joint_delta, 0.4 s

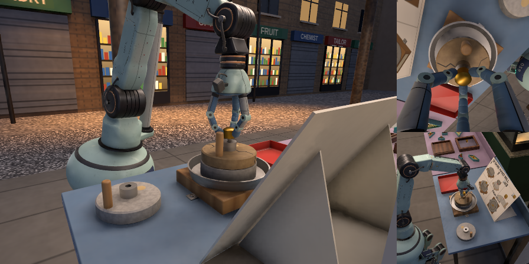R joints 18 6 101 4 62 -170, 412 -131 973, 0 0 -100, -87 50 0, 26, tips 0 -21 146, 19 10 146, -17 11 146. Torso joints 158. Base. Camera 593 -703 1118, -41 88 -24, 90 43 1

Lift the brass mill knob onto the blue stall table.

R501496495500509503486t500512495i485491492m515491492 B500500500
